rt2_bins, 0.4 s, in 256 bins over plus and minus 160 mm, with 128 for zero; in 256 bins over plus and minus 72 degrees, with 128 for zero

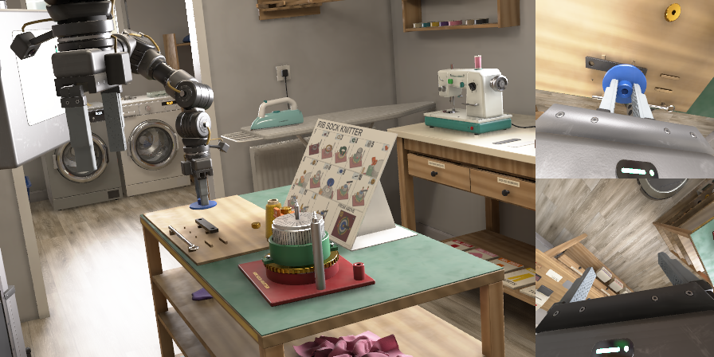R 397 -493 427, 0 0 -100, 0 100 0, 110. L 300 526 101, 0 -1 -100, 44 -90 1, 25. Base. Camera 676 -1294 557, -10 97 -22, 99 8 -10

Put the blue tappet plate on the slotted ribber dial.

0 128 128 128 128 128 128 0 175 66 150 128 128 127 254 128 128 128
